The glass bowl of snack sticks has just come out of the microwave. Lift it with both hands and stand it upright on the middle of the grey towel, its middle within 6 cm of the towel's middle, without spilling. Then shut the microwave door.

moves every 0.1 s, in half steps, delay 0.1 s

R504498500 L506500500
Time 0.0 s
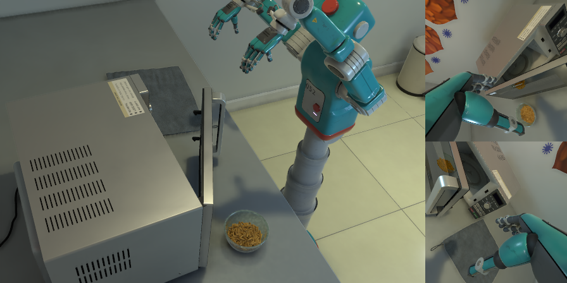C545 R517675541500600500414500450063t510492581i514569582m503570583r492570580l481569568e541670594 L533652475500600500586500551063t510508581i514431582m503430583r492430580l481431568e589651483

R504504498e492510494 L506506500e492510498
R504516498e482532488 L504520500e488528494
R502534498e478554482 L504536498e484548490
R502548498e476566484 L504550498e484562482
R504556498e478570486 L506558498e486568472
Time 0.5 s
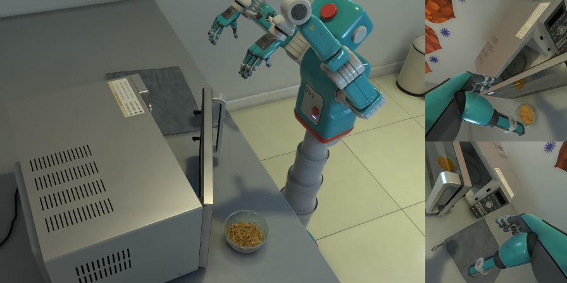C545 R517682541500600500414500450063t510492581i514569582m503570583r492570580l481569568e537680592 L532659474501600500586499551063t510508581i514431582m503430583r492430580l481431568e587660480

R504550500e482566486 L506552500e486564480
R504540500e486556486 L506542500e486554496
R506538500e486552486 L506540502e484552500
R506538500e486552484 L506540502e484552500
R504536500e486550482 L506536500e484548504
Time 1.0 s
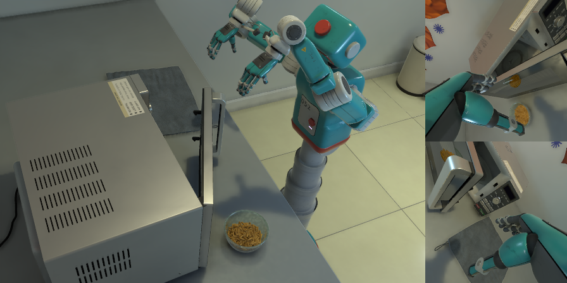C545 R517694541500600500414500450063t510492581i514569582m503570583r492570580l481569568e533695589 L533671475501600500586499551063t510508581i514431582m503430583r492430580l481431568e584675477

R504524500e490540484 L506526500e486538518
R504510500 Le492522520
hold
hold
hold
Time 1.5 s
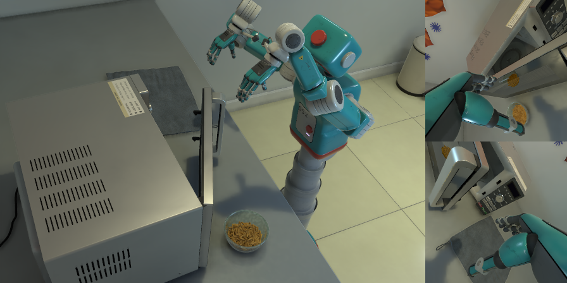C545 R517697542500600500414500450063t510492581i514569582m503570583r492570580l481569568e532700587 L533674475501600500586499551063t510508581i514431582m503430583r492430580l481431568e582679479

hold
R498510500500496500500t500506501i500494501m500493500r500493500l500495503 L508510492498504504500t500494501i500506501m500507500r500507500l500505503
R492524500500492500500t500512501i500488501m500488500r500488500l500491504e506510520 L512522482494510508500t500488501i500512501m500512500r500512500l500509504
R484544498500486500500m500492500r500493500l500493503e510518532 L516540470490516510500m500508500r500507500l500507503e515548424
R476562498500480500500t500510501i500496500m500499500r500496500 L520554460488520512500t500490500i500504500m500501500r500504500
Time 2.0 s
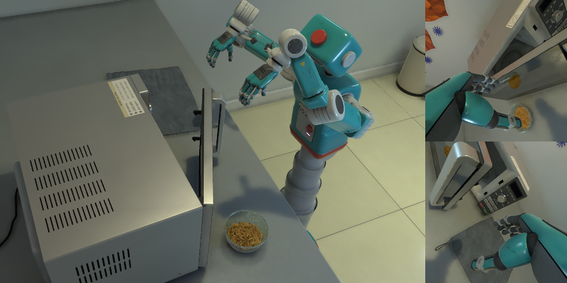C545 R514702541501600500417500445047t510503583i514559583m503560583r492560580l481561571e533702591 L534679471496600496589506545047t510497583i514441583m503440583r492439580l481439571e584685469

R468578500500476502500t500502500i500499500m500497500r500497500l500498501 L522562454486524516500t500499500i500501500m500503500r500503500l500502501
R464588500500472502500t500509500i500496500m500496500 L521564452486526518500t500490500i500505500m500505500
R462594502500470500500t502523495i500487499m500492499 L523566452484528518500t502476495i500514499m500510499r500502500
R462594502500470500500t500502500i500499500m500498500 L523564452484528518500t500495500i500501500m500502500
R462594500500472500500t500490500i500504500m500501500 L523564452484526516500t500510500i500495500m500498500
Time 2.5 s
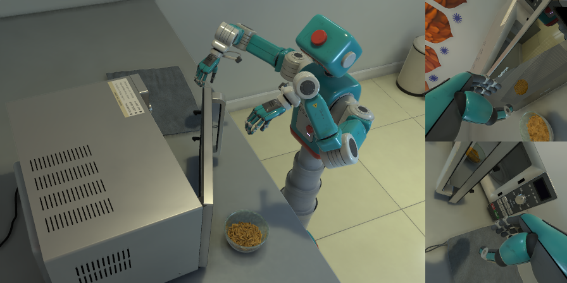C545 R504725542500600500433500426023t511520581i514550583m503554582r492558580l481559572e537713599 L538696458478597486595524521021t511479581i514450583m503447582r492442580l481441572e595705451

R462596500500472502500 L523564452484526516500t499516501
R464596500500472502500 L523566450484526518500
R466596500500474500500 L521566450486526518500
R470594500500476500500 L521566450486526518500
R472590500500480502500 L521564450484528518500
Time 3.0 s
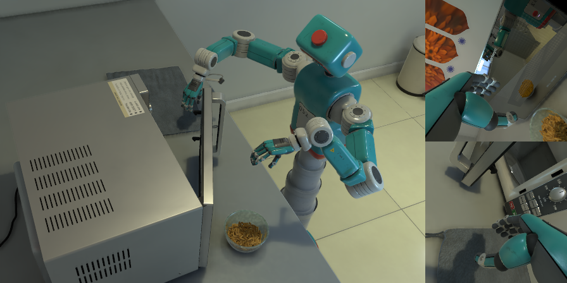C545 R494751542501600500453500412042t510505582i514557583m503557583r492558580l481559572e536720598 L543713444459589480591540494042t510495582i514443583m503443583r492443580l481441572e616721445

R480576500500484502500 L521564452484526518500
R488560502500490500500 L521566452486526518500
R494542502500494500500e492510486 L521566450484526518500
R500526500 L519564448484526518500
R508512494 L519564446484526518500
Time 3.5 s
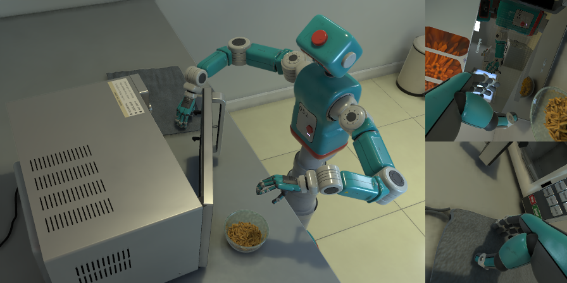C545 R491766542500600500461500408042t510505582i514557583m503557583r492558580l481559572e535724595 L548730431441578481579551467042t510495582i514443583m503443583r492443580l481441572e630726447

R516504488 L521566448482526518500
R528502476 L521566450482526518500
R538502464 L520562454484524516500
R550502453 L516550462486520514500
R557502447 L512534474490514510500
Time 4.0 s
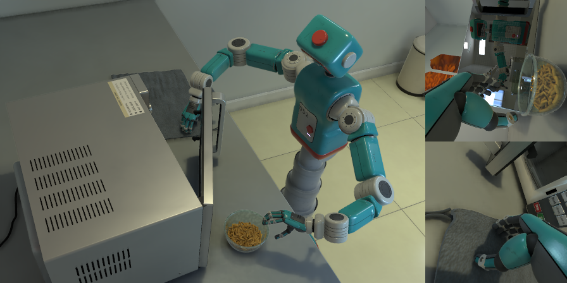C545 R498766534500600500461500408042t509504582i514556583m502556582r492558580l481559572e534725594 L552746418426566486561556444042t510495582i514443583m503443583r492443580l481441572e623738449

R557502447t501501500m500501501e490500484 L506518488494508504500
R553502451i501501500
R544502462 L502500502
R532500474i501501499
R520488488
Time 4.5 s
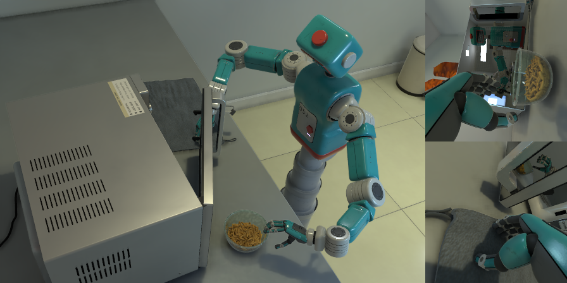C545 R509766523500600500461500408042t509505582i514557583m502557583r492558580l481559572e532725590 L553748416424564487558556441042t510495582i514443583m503443583r492443580l481441572e620738449

R514472498500498500500m501501500
R522448506498494500500
R538430510498490502500i499500501
R560424511498482502500
R576428509496474504500
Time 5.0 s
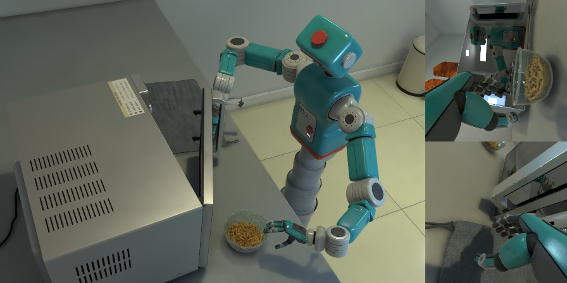C545 R518752524499600499468499405042t510505582i514558583m503557583r492558580l481559572e533721594 L553748416425564487558556441042t510495582i514443583m503443583r492443580l481441572e620738449

R584438497494470506500m499499500
R582450481492468508500
R568462457490472508500
R551470435488476510500
R535478416488480512500e463492412
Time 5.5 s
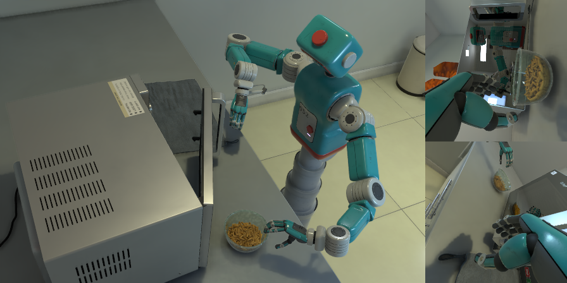C545 R536740515492599491494490401042t510505582i514557583m502557583r492558580l481559572e530718588 L553748416425564487558556441042t510495582i514443583m503443583r492443580l481441572e620738449

R521482402486482514500
R511488394484484514500
R505494394482488514500
R499498396480490514500
R497500396478490512500
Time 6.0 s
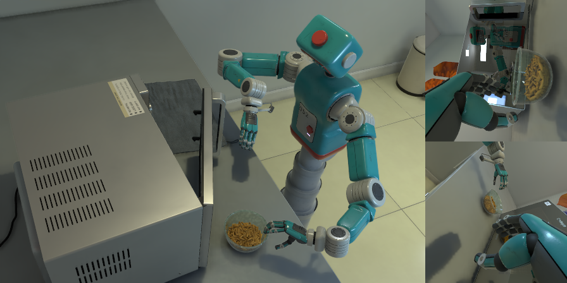C545 R538737487482595475509476403042t510505582i514557583m502557583r492558580l481559572e525718563 L553748416425564487558556441042t510495582i514443583m503443583r492443580l481441572e620738449

R495504396474490512500
R495508396472490512500
R495512396472490512500
R495516398472490510500
R493524406472492508500
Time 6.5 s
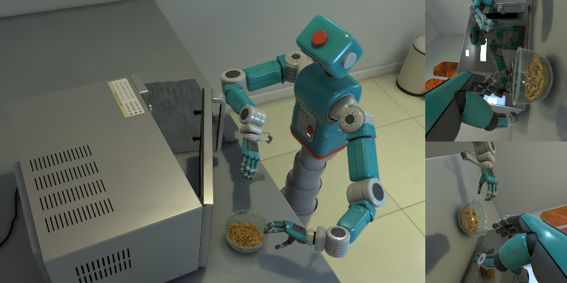C545 R537739458476584452521456413042t510505582i514557583m502557583r492558580l481559572e530725542 L553748416425564487558556441042t510495582i514443583m503443583r492443580l481441572e620738449

R491532418474494506500
R491534442482496504500
R494530468490498504500
R498518488
hold
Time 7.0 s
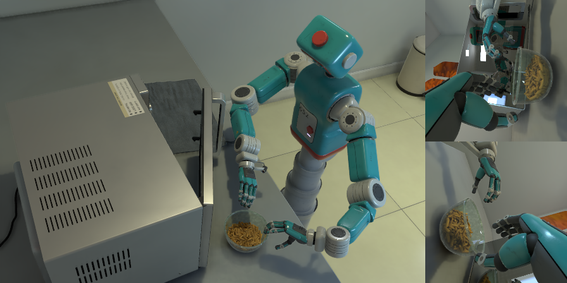C545 R535747443475576440526446420042t510505582i514557583m502557583r492558580l481559572e538729532 L553748416425564487558556441042t510495582i514443583m503443583r492443580l481441572e620738449

R502500506
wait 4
R506498508 L504496508
R506498510 L504496510
R506498510 L504496510
hold
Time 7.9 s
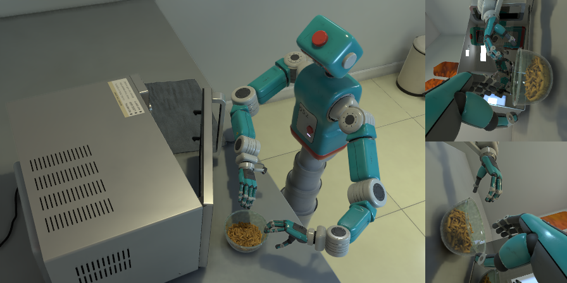C545 R535747443475576440526446420042t510505582i514557583m502557583r492558580l481559572e538730532 L553748416425564487558556441042t510495582i514443583m503443583r492443580l481441572e621738449

hold
hold
R502508500t500505500i500497500m500495500r500495500l500496500 L496506504t500494500i500503500m500505500r500505500l500504500
R500518496 L490516502
R498534490500500498500i500497500m500495500r500495500l500496500 L484528502i500504500m500505500r500505500l500504500
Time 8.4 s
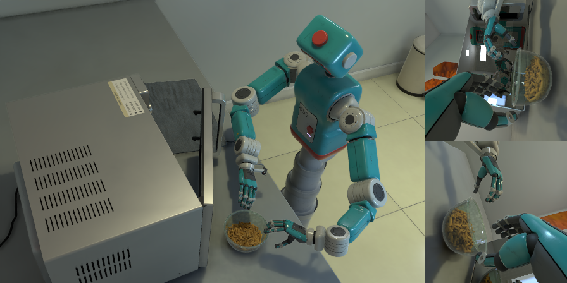C545 R535749442475576440526446420036t510509582i514555583m502553583r492554580l482555572e538730531 L552750416424564487558556441035t510491582i514445583m503447583r492446580l482445572e619739450

R498544488t500504500i500496500m500495500r500495500l500496500 L480536500t500496500i500504500m500505500r500505500l500504500
R500542488t500504500i500496500m500494500r500495500l500496500 L480534500t500496500i500504500m500505500r500505500l500504500
R498528494498500500500t500504500i500495500m500494500r500495500l500496500e522468470 L484524504t500496500i500506500m500505500r500505500l500504500
R498508502t500504500i500494500m500494500r500495500l500496500 L494512506t500496500i500507500m500505500r500505500l500504500
Rt500504500i500494500m500494500r500495500l500496500 L500502506t500496500i500507500m500505500r500505500l500504500
